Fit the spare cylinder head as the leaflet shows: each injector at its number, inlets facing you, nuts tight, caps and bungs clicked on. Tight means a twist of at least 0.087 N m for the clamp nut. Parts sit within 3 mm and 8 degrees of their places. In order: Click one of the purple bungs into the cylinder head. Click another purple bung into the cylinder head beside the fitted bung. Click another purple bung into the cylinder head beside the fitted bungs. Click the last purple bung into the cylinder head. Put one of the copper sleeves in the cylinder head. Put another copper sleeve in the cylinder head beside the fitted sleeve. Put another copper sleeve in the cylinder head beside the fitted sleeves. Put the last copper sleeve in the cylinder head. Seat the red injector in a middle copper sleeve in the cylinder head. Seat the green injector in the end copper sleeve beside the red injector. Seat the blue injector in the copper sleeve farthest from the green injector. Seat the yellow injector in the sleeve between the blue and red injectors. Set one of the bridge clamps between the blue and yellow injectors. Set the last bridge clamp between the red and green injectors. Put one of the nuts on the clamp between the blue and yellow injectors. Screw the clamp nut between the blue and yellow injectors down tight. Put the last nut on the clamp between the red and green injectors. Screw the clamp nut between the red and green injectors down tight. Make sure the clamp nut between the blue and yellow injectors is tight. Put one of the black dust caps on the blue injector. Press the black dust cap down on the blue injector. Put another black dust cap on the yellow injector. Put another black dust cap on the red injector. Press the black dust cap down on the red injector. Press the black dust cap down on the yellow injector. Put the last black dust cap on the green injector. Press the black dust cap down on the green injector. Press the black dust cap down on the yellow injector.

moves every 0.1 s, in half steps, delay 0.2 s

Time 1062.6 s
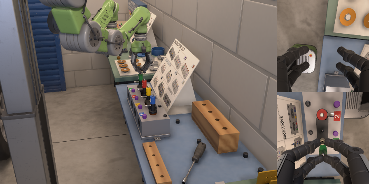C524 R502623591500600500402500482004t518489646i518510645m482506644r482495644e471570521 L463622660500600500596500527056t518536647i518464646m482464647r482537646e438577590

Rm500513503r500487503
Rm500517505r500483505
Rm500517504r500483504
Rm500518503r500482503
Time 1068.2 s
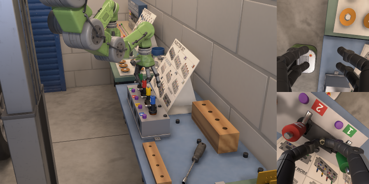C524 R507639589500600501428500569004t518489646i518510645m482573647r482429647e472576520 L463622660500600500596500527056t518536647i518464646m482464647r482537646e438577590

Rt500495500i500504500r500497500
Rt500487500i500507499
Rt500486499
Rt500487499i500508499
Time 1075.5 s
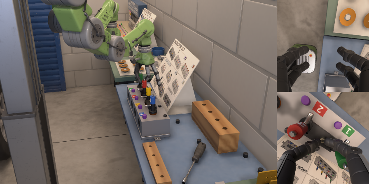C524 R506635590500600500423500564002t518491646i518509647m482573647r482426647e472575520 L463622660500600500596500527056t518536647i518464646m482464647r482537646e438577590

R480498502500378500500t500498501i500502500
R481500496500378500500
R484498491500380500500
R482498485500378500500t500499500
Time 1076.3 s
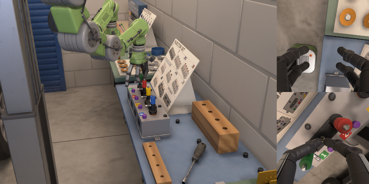C524 R499635588500600500447500415002t519491646i518509646m482573647r482426647e469574518 L463622660500600500596500527056t518536647i518464646m482464647r482537646e438577590

R506518507500576500500i500500502
R510512508500600500500t499501500i500499502
R514504507500606502500t499504500i500496502
R515498503500606502500t499505499i500494500
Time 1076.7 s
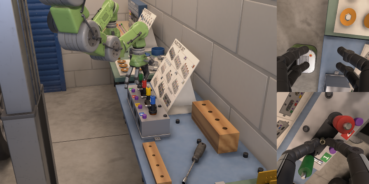C524 R500639589500600500427500432008t519488647i518512647m482573647r482426647e469575518 L463622660500600500596500527056t518536647i518464646m482464647r482537646e438578590

R512500499500606500500t500506498i500492498
R514502497500604500500i500490496
R513500495502604500500
R512500491500604500500t502503498i500500498
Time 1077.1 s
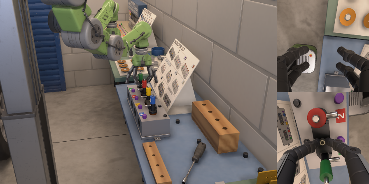C524 R503639591500600500400500503006t518489648i518511649m482573647r482426647e471574520 L463622660500600500596500527056t518536647i518464646m482464647r482537646e438578590

R510498490500596500500t502504497i500503498
R505484493500558500500t503506496i500504498
R497470497500508500500t502507496i500501498
R490472502502448500500t500508497i500498499
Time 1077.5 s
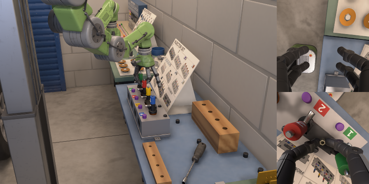C524 R507639589500600500426500567007t519489647i518512647m482573647r482426647e472575520 L463622661500600500596500527056t518536647i518464646m482464647r482537646e438578590

R483488506502402500500t498505499i500497500
R480498504500384498500t498498502i500497501
R482498502500380498500t499495503
R483498496500378500500
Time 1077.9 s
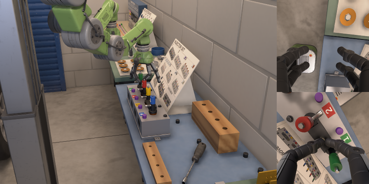C524 R504635590500600500401500517000t519496644i518511646m482573647r482426647e471574520 L463622660500600500596500527056t518536647i518464646m482464647r482537646e438577590

R482498492500378500500t500497501
R483498487500378500500
R484498485500386500500
R490498490500428500500
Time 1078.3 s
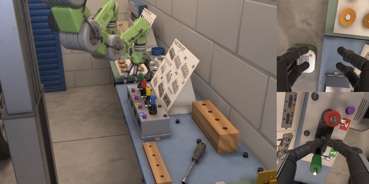C524 R501635590500600500418500442003t519491646i518510647m482573647r482426647e470574519 L463622660500600500596500527056t518536647i518464646m482464647r482537646e438577590

hold
hold
hold
R499516494500490500500
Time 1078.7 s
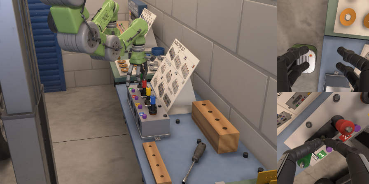C524 R499635588500600500450500413003t519491646i518510647m482573647r482426647e468574518 L463622660500600500596500527056t518536647i518464646m482464647r482537646e438577590

R499530494500488500500
R500524500500528500500
R505514505500576500500i500496500
R510502508502600500500t500503500i500493499
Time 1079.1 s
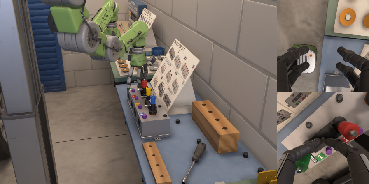C524 R499638588500600500452500412008t519489647i518513647m482573647r482426647e468575517 L463622660500600500596500527056t518536647i518464646m482464647r482537646e438577590

R511500506500604500500t500505499i500491497
R513500503500606500500t500507498i500489496
R513500503502604500500t500508497i500488495
R514500499502604500500t500509496i500488494
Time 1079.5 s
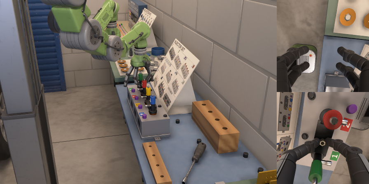C524 R502639590500600500403500474006t518489648i518511647m482573647r482426647e470575520 L463622660500600500596500527056t518536647i518464646m482464647r482537646e438578590

R513500495500604500500t500510495
R512500491500604500500t500511495
R510496492500596500500t501512494i500488494
R505482493500558500500
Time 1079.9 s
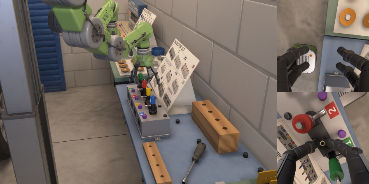C524 R505639590500600500408500540005t518489647i518510647m482573647r482426647e472575520 L463622660500600500596500527056t518536647i518464646m482464647r482537646e438578590

R498470498502508500500
R491472504502448500500
R483484506500402500500
R480496502500382500500t499495503i500503502
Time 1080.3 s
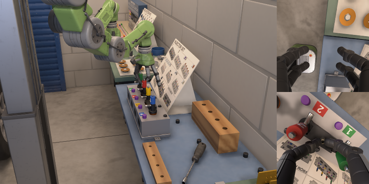C524 R506636590500600501418500557000t519495644i518507645m482573647r482426647e472575520 L463622660500600500596500527056t518536647i518464646m482464647r482537646e438577590

R482498502500378500500
R483500496500378500500
R482498492500378500500
R483498487500380500500
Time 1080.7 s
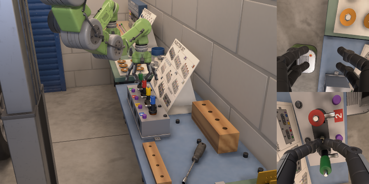C524 R503635590500600500401500483002t518491647i518509646m482573647r482426647e471574520 L463622660500600500596500527056t518536647i518464646m482464647r482537646e438577590

R484500485502386500500
R489514488502418500500
R494526493500462500500
R502520502500526500500
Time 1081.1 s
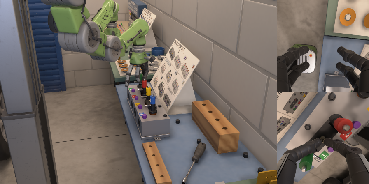C524 R499637588500600500451500413003t518490647i518510647m482573647r482426647e468575517 L463622660500600500596500527056t518536647i518464646m482464647r482537646e438577590

R508514507500576500500t501501499i500497500
R510502510500600500500t501504498i500495499
R511500506500606500500t502505497i500492498
R513500503500606500500t501506497i500490497
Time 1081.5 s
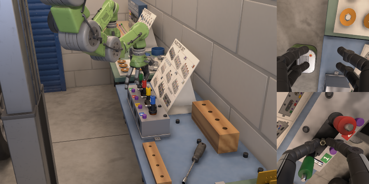C524 R500639589500600500427500432007t518489647i518512647m482573647r482426647e469575518 L463622660500600500596500527056t518536647i518464646m482464647r482537646e438578590

R514500499500604500500t501508497i500489496
R516500497502604500500t499509497i500488495
R515500495502604500500
R512500491500604500500
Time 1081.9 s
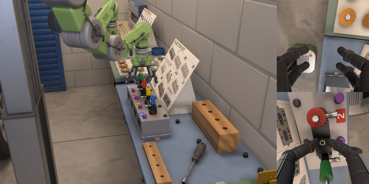C524 R504639591500600500400500503006t519489647i518511647m482573647r482426647e471575520 L463622660500600500596500527056t518536647i518464646m482464647r482537646e438578590

R510496490500596500500
R505484493500558500500
R499472496500508500500
R490472502502448500500
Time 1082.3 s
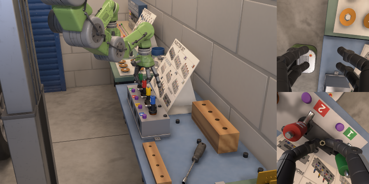C524 R506639589500600500426500567005t518489647i518510647m482573647r482426647e472576520 L463622660500600500596500527056t518536647i518464646m482464647r482537646e438578590

R483484506500402500500
R480498502500382500500t500497501i500504501
R482498500500378500500
R483500496500380500500t500497501
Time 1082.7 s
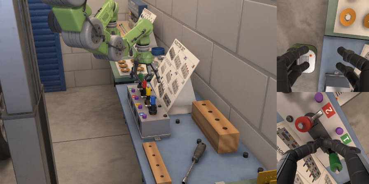C524 R504635590500600500404500528000t518494645i518506645m482573647r482426647e472575520 L463622660500600500596500527056t518536647i518464646m482464647r482537646e438577590

R482498494500380500500
R483500487500378500500
R484502485502384500500
R489514486502418500500
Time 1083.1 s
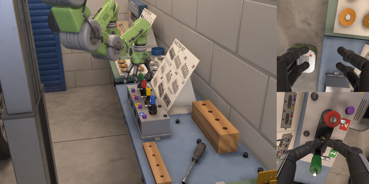C524 R501635589499600500425499434003t518490646i518510646m482573647r482426647e469574519 L463622660500600500596500527056t518536647i518464646m482464647r482537646e438577590

R494526493500462500500
R502522502500524500500
R508514507500576500500i500498500
R510502510500602500500t500504499i500495500
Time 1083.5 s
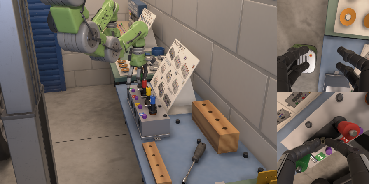C524 R499638588500600500453500412008t518489647i518512647m482573647r482426647e468575517 L463622660500600500596500527056t518536647i518464646m482464647r482537646e438577590

R511500506500606500500t500506499i500492499
R513500503500606500500t501507498i500489498
R515500501500606500500t501508497i500489497
R514500497500606500500t501509496i500488496
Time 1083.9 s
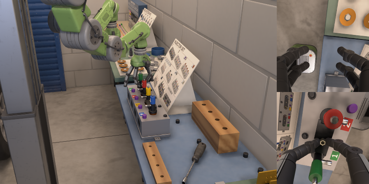C524 R502639590500600500404500474006t518489648i518511648m482573647r482426647e470575520 L463622660500600500596500527056t518536647i518464646m482464647r482537646e438578590

R513502495502604500500
R512502491502604500500
R512498489500596500500t500502499i500500499
R505486493500558500500t499503498i500500498
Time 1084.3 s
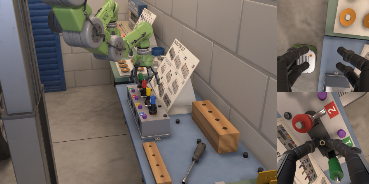C524 R505639590500600500408500540005t519489648i518510648m482573647r482426647e472575520 L463622660500600500596500527056t518536647i518464646m482464647r482537646e438577590

R499472496500508500500t499505497i500501498
R490474502500448500500t499507496i500499497
R485488505500402500500t500506497i500498498
R480498504500382500500t500500501i500499501
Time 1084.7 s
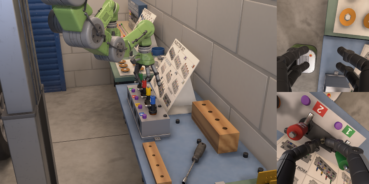C524 R506636590500600500418500557002t518493645i518511646m482573647r482426647e472575520 L463622660500600500596500527056t518536647i518464646m482464647r482537646e438577590

R480498500502380500500t501497503
R481498496502380500500t501496503
R482498492500378500500t500497501
R483500487500378500500
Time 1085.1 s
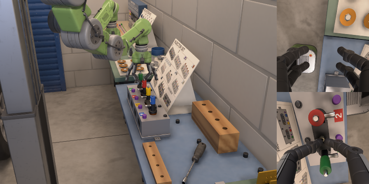C524 R502635590500600500401500484002t518492646i518510647m482573647r482426647e471574520 L463622660500600500596500527056t518536647i518464646m482464647r482537646e438577590

R487498487500388500500e492492490 Le500502502
R491498488500428500500
R495498495
R498500498500496500500
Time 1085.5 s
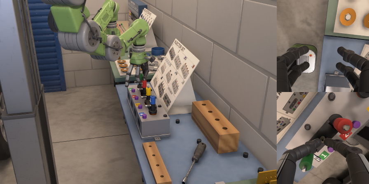C524 R500635588499600500446499416003t518490647i518510647m482573647r482426647e469574518 L463622660500600500596500527056t518536647i518464646m482464647r482537646e438578590

hold
R499502496502498500500
R499514494502490500500
R499526494500490498500
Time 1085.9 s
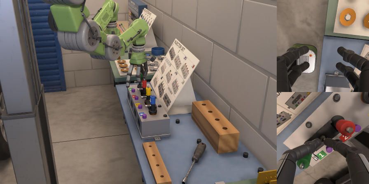C524 R499635588499600500450499413003t518490647i518510647m482573647r482426647e469574518 L463622660500600500596500527056t518536647i518464646m482464647r482537646e438578590

R502520500500530498500
R504512507500576500500t501501500i500497500
R510502510500600500500t501504499i500495499
R512500508500604500500t502506499i500493498
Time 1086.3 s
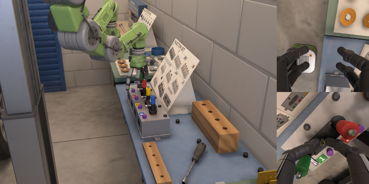C524 R500639588500600500440500420008t518488647i518512647m482573647r482426647e468575518 L463622660500600500596500527056t518536647i518464646m482464647r482537646e438578590

R513500503502604500500t501507498i500491497
R513500501502604500500t500508497i500489496
R514500497500604500500t499508496i500488495
R513500493500604500500
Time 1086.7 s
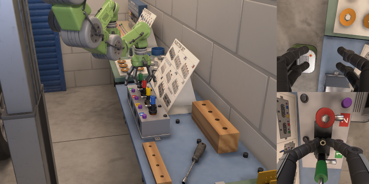C524 R503639590500600500401500484006t520490647i518511647m482573647r482426647e470574520 L463622660500600500596500527056t518536647i518464646m482464647r482537646e438578590

R512500491502604500500
R510498492502596500500
R505484493500558500500t500501500i500499500
R500472498500508500500t500502499i500498499
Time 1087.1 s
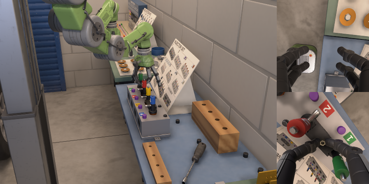C524 R506639590500600500417500556005t519489647i518511647m482573647r482426647e472575520 L463622660500600500596500527056t518536647i518464646m482464647r482537646e438578590

R491474504500448500500t500504499i500497499
R485488505500402500500t500505498i500496498
R480498502500382500500t500501500i500499500
R480498500500378500500t500498500i500501500
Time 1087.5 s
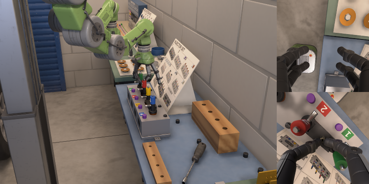C524 R505636590500600500408500538000t518492646i518508646m482573647r482426647e472574520 L463622660500600500596500527056t518536647i518464646m482464647r482537646e438578590

R480498494500378500500
R482498492500378500500
R483500487500380500500
R486502485500386500500
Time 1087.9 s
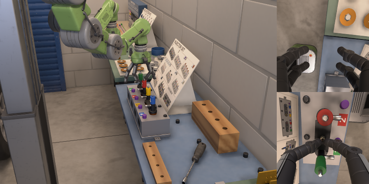C524 R501635590500600500413500451002t518491646i518509646m482573647r482426647e470574519 L463622660500600500596500527056t518536647i518464646m482464647r482537646e438578590

R491514488500418500500
R494526493500462500500
R500520502500524500500
R506514507500576500500t500501501i500498501
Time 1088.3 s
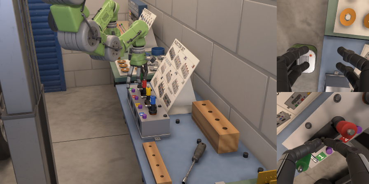C524 R499637588500600500454500411004t518490646i518510646m482573647r482426647e468574517 L463622660500600500596500527056t518536647i518464646m482464647r482537646e438578590

R510504510502602500500t500504500i500495500
R511500506502606500500t500506500i500492500
R513502501500606500500t500507499i500490498
R515502501500606500500t500508497i500489497
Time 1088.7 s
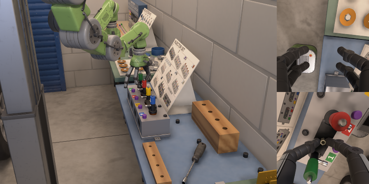C524 R501639590500600500410500456006t518489648i518512648m482573647r482426647e470574519 L463622660500600500596500527056t518536647i518464646m482464647r482537646e438578590

R514502497502604500500t500508495i500488495
R513502495502604500500t501509493i500490495
R514502491500606500500t501510492i500491496
R512498489500598500500t501511491i500493496
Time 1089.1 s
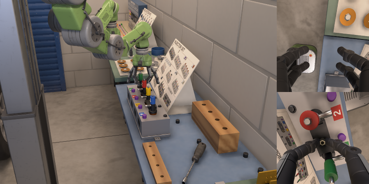C524 R504639590500600500402501521005t518489648i518510648m482573647r482426647e471574520 L463622660500600500596500527056t518536647i518464646m482464647r482537646e438578590

R507484492502558500500t501512493i500493496
R500472498502508500500
R491472504500448500500t499500503i500497499
R483488506500402500500t498495507
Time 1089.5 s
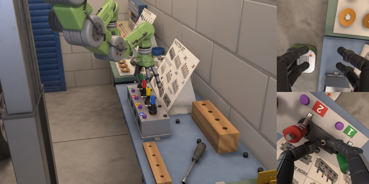C524 R507638589500600500427500568004t519491643i518512647m482573647r482426647e472575520 L463622660500600500596500527056t518536647i518464646m482464647r482537646e438578590

R480498504500382500500t499494506i500500501
R482498500500380500500t500498501
R480498494500380500500i500501500
R481500490500378500500
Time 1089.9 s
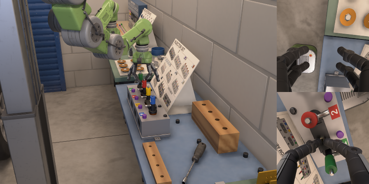C524 R503635591500600500400500495002t518491648i518509647m482573647r482426647e471573520 L463622660500600500596500527056t518536647i518464646m482464647r482537646e438578590

R483498487502378500500
R485500487502384500500
R489514488500418500500
R494528493500464500500
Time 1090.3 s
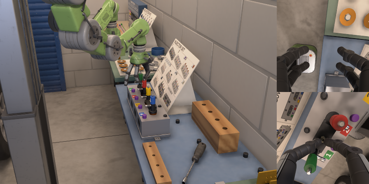C524 R500636589500600500433500426003t518490647i518510646m482573647r482426647e469574518 L463622660500600500596500527056t518536647i518464646m482464647r482537646e438578590

R502522502500526500500
R507512505500576500500t500501499i500497500
R512502508500600500500t500504499i500494500
R511502506500606500500t500505498i500492499
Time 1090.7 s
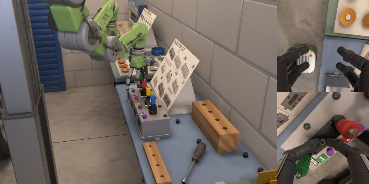C524 R500639589500600500440500420008t518489647i518513647m482573647r482426647e468575518 L463622660500600500596500527056t518536647i518464646m482464647r482537646e438578590

R513502503500606500500t500506498i500490498
R515502501500606500500t500507497i500488497
R516502497500606500500t501508496i500488496
R515502495500606500500
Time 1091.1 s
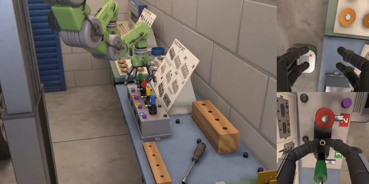C524 R503639590500600500400500492006t518489647i518511648m482573647r482426647e471574520 L463622660500600500596500527056t518536647i518464646m482464647r482537646e438578590

R514502491502606500500
R512500489502598500500
R506486490500560500500
R499474496500510500500
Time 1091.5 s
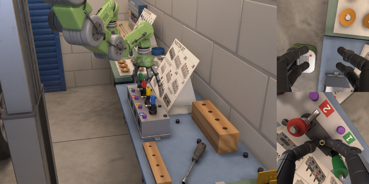C524 R506639590500600500417500556005t519489647i518510648m482573647r482426647e472574520 L463622661500600500596500527056t518536647i518464646m482464647r482537646e438578590

R490476502500450500500t499502500i500499498
R485486505500404498500t498501501i500501498
R480496502500382498500t499498502i500503500
R482498500500378500500
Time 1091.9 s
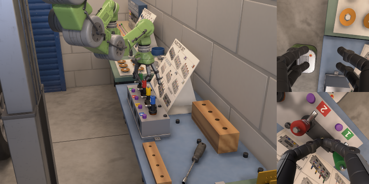C524 R505636590500600500408500538000t518492646i518508646m482573647r482426647e472574520 L463622660500600500596500527056t518536647i518464646m482464647r482537646e438578590

R481500496500378500500t501499500
R482500492500378500500
R483498487500380500500
R484498485500388500500
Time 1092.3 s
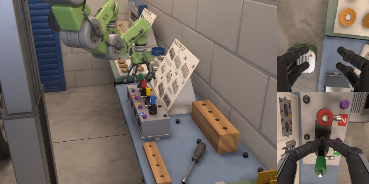C524 R502636590500600500408500462002t518491647i518509646m482573647r482426647e470574520 L463622660500600500596500527056t518536647i518464646m482464647r482537646e438578590

R490498490500428500500
hold
R500498498500496500500
hold
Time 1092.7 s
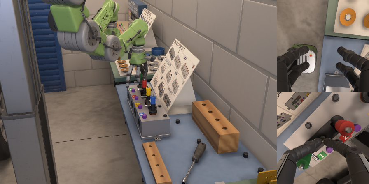C524 R499635588500600500450500413002t519491647i518509646m482573647r482426647e468574517 L463622660500600500596500527056t518536647i518464646m482464647r482537646e438578590

hold
R497516495500490500500
R497528495
R500522500500528502500
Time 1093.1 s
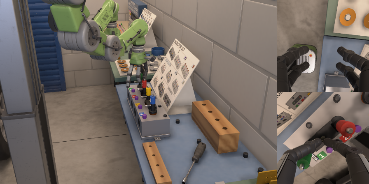C524 R500636588500600500451500413002t519491647i518509646m482573647r482426647e468574517 L463622660500600500596500527056t518536647i518464646m482464647r482537646e438578590

R505520505500574502500i500501503
R510518508500600502500i500499503
R512518508500606502500t499501499i500498502
R515510503500606502500t499504498i500496501
